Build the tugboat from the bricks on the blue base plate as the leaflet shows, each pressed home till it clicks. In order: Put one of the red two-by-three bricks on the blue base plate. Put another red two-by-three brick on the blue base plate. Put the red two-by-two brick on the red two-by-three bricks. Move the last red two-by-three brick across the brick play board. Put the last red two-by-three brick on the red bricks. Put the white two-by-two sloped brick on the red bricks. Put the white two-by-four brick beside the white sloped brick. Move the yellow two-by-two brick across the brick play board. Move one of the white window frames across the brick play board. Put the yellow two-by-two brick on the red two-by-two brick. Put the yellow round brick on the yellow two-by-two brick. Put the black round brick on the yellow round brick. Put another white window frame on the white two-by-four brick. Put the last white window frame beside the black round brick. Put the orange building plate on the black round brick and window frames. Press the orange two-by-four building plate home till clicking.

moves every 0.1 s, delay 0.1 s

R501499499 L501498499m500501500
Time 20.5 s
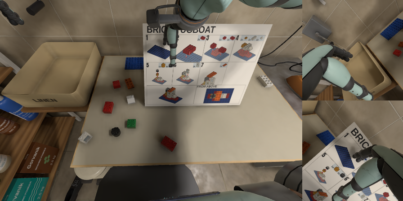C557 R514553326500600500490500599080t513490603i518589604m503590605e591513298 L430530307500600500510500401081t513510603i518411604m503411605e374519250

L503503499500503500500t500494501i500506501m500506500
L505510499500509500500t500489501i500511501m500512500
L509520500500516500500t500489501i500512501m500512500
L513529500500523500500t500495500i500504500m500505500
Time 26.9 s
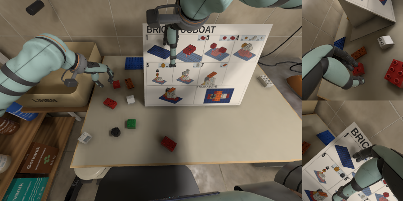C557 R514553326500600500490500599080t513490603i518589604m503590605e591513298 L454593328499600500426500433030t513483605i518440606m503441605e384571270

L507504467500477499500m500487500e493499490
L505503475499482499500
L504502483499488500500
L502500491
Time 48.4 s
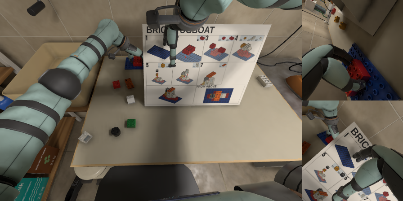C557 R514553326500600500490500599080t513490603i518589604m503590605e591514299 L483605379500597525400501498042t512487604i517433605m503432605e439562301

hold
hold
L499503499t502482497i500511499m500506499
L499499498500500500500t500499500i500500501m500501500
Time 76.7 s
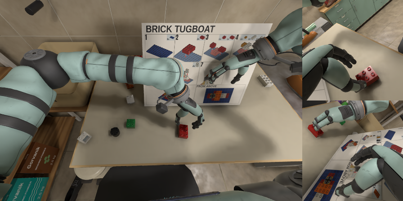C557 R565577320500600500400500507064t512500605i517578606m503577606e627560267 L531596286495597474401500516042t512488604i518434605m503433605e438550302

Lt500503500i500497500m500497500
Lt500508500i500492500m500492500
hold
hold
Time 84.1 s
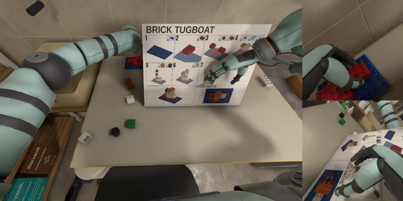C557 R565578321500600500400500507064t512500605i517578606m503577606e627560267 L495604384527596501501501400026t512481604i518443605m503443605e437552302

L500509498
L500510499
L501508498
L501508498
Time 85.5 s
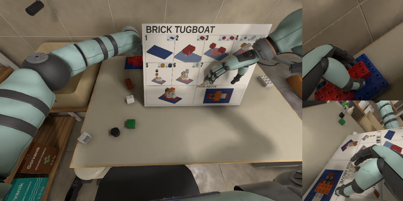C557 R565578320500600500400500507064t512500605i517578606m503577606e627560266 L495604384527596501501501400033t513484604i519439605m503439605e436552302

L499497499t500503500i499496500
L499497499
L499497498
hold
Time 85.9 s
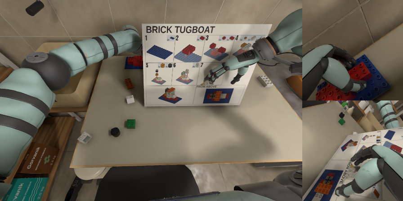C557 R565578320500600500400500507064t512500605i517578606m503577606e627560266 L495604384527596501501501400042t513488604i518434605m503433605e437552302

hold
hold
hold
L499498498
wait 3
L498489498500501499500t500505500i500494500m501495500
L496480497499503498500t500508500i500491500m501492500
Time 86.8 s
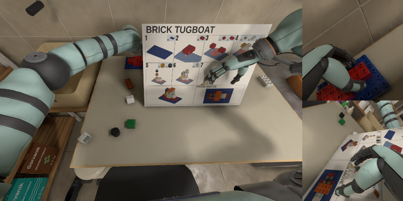C557 R565578320500600500400500507064t512500605i517578606m503577606e627560266 L495603384527596501501501400042t513488604i518434605m503433605e436552302

L485478492497509497500
L472479485495517495500i500496500m500496500
L465486478495523493500
L463493472496525492500
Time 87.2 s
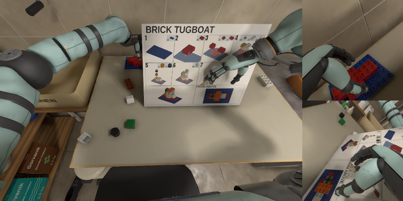C557 R565578320499600500400499507064t512500605i517578606m503577606e627560266 L487594380532594491483496402057t512496604i518426606m504426605e426550301

L463493469497524491500
L466490467497522490500e464512484
L474489461499521494500
L483490456502521499500
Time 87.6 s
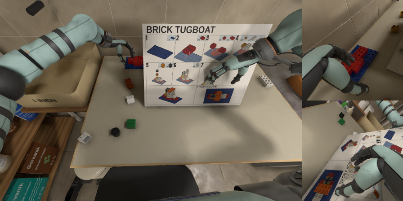C557 R565578320500600500400500507064t512500605i517578606m503577606e627560266 L472591366538589476450497413058t512496604i518425606m504426605e408555294

L494494452505522503500
L503498450508523506500
L509502451508523506500
L512506451506523504500
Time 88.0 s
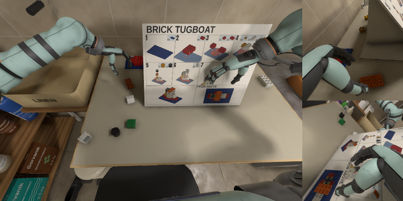C557 R565578321500600500400500507064t512500605i517578606m503577606e627560266 L471590345524594475425501434058t512496604i518425606m504426605e396556287

L514508452504524503500
L514510455503523503500
L511512466502519502500
L506512479501514501500
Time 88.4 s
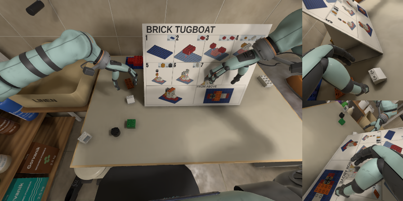C557 R565578321500600500400500507064t512500605i517578606m503577606e627560267 L476594326511597476407501463058t512496604i518425606m504426605e393559284

L503507490500508500500
hold
hold
hold
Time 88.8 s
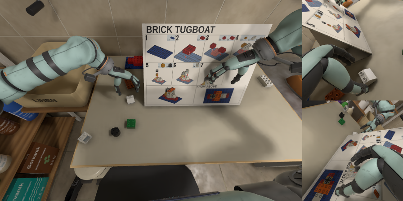C557 R565578321500600500400500507064t512500605i517578606m503577606e627560266 L477597323508597476404501472058t512496604i518425606m504426605e394562284

L500505497t500494500i500504500m500505500
L500511495500499500500
L501514495t500494500i500504500m500505500
L501515495t500495500i500504500m500505500
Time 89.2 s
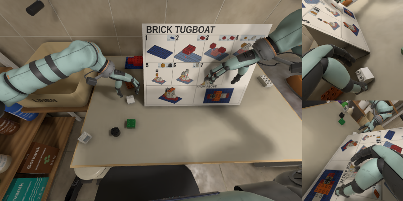C557 R565578321500600500400500507064t512500605i517578606m503577606e627560267 L477600322508597475404501471050t513491604i518429606m504430605e393563284

L501514495t500495500i500505500m500505500
L500511495m500505500
Lt500496500i500505500m500505500
L500500498t500496500i500505500m500505500
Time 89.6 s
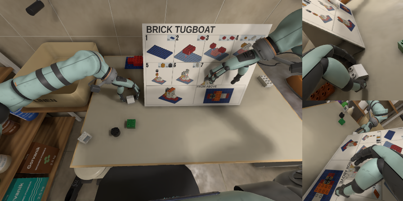C557 R565578321500600500400500507064t512500605i517578606m503577606e627560266 L478606320508597475404501471040t513487604i518433606m504435605e393567282

L500499499t500496500i500506500m500505500
Lt500496500i500506500m500505500
Lt500496500i500506500m500505500
Lt500499500i500506500m499500500
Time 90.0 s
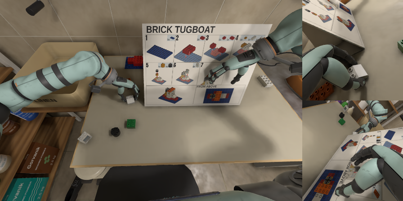C557 R565578321500600500400500507064t512500605i517578606m503577606e627560267 L478607320508597475404501471030t513483604i518440606m504441605e393568282

L499497499t500498500i500502500m500501500
L498489500500498500500t501491498i500505498m500503499
L497481503500495500500t501484496i500509497m500505498
L494476516500488500500t501483496i499510497m500505498
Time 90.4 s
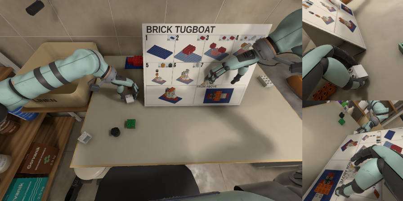C557 R565578321500600500400500507064t512500605i517578606m503577606e627560266 L478604321508597476405501469028t513482604i518442605m503442605e393566282

L489475530500481500500t501483496i499511497m500506498
L486478539500478500500
L486482543500477500500
L486485544500477500500
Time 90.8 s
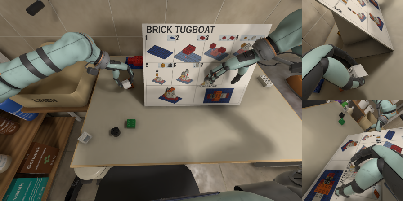C557 R565578321500600500400500507064t512500605i517578606m503577606e627560267 L473594335515596478417500444027t513481604i517442605m503442605e392559284

L488487545501477501500
L494489546501477501500e516486514
L499491546501478502500
L506495546501479504500
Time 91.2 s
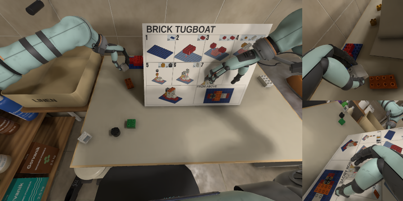C557 R565577320500600500400500507064t512500605i517578606m503577606e627560266 L470589356521597484442499419027t513481604i517442605m503442605e397553288

L512499545500478505500
L521503541500477505500
L529506536500477504500
L536508528502478500500
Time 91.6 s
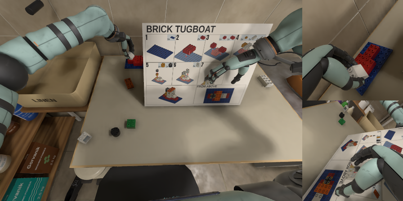C557 R565577320500600500400500507064t512500605i517578606m503577606e627560266 L477590375519598489472495404027t513481604i517442605m503442605e414549297

L539510519504479496500
L530512509505484496500
L517512502504489497500
L507507499
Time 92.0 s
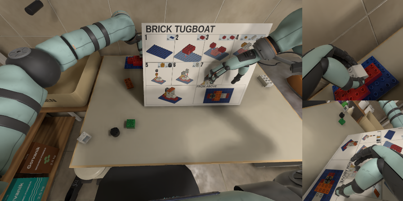C557 R565577320500600500400500507064t512500605i517578606m503577606e627560266 L491595383525597499498499400027t513481604i517442605m503442605e432549302

L501501498501499499500
L500499498
hold
L500499498
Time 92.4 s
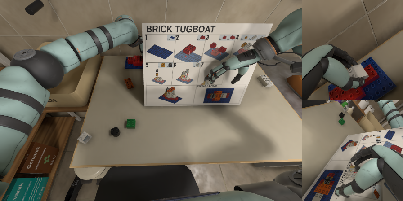C557 R565577320500600500400500507064t512500605i517578606m503577606e627560266 L492596384526597500501500400027t513481604i517442605m503442605e433550302

L500502499501501501500
L500505500501502502500
L500505499
L499502499
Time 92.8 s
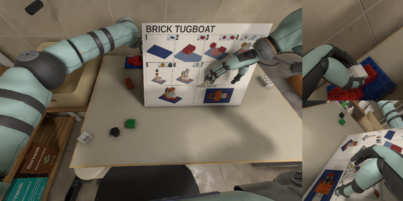C557 R565577320500600500400500507064t512500605i517578606m503577606e627560266 L493598384525597501500501400027t513481604i517442605m503442605e434551302

L499501499
L499501498
L499501498
L499501498
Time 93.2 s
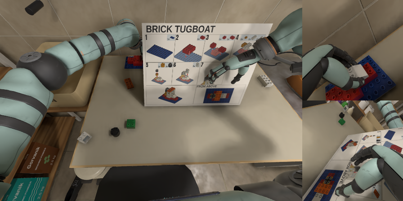C557 R565577320500600500400500507064t512500605i517578606m503577606e627560266 L493599384524597501499501400027t513481604i517442605m503442605e435552302

hold
hold
L500502498t502475492i500516495m500509497
L500503498t503469489i500520493m501511497
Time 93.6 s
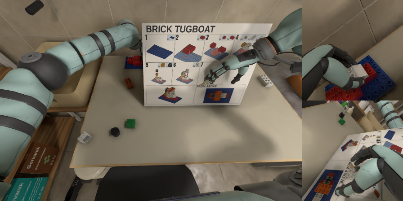C557 R565577320500600500400500507064t512500605i517578606m503577606e627560266 L493599384524597501499501400027t513481604i517442605m503442605e435552302

L500505498t503469488m501511496
L500507498t503469488i499521492
L501508499
L501508498
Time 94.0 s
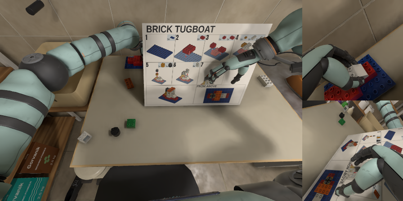C557 R565577321500600500400500507064t512500605i517578606m503577606e627560267 L493601384524597501500501400025t513480604i519443605m504442605e435553302

L501508498
hold
L501508499
hold
Lt502476492i498516495m500509497
L500503498t500492498i499506499m500503499
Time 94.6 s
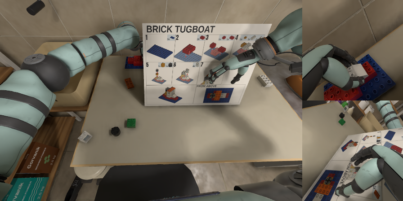C557 R565577321500600500400500507064t512500605i517578606m503577606e627560268 L493601385525597501500501400025t513480604i519443605m504442605e436553303

L499499498500500500500t500501500i500499500m500499500
L499499498i501499500m500499500
Lt500501500i501498500m500498500
L499498498t500501500i500498500m500498500
